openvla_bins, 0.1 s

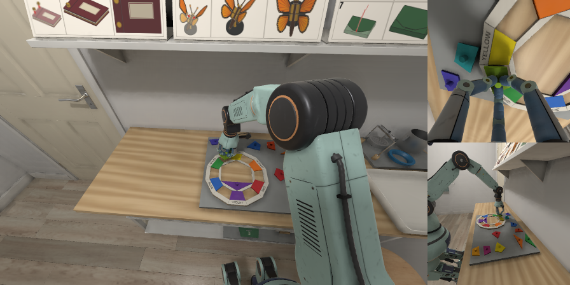R 66 53 767, -3 63 78, -35 72 -60, 7, tips 0 -12 146, 9 5 146, -11 6 146. Base. Camera 660, 0 -69 -72

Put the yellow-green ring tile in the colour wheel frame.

128 129 129 129 129 128 0 128 128 128 128 128 128 128 129 128 128 128 128
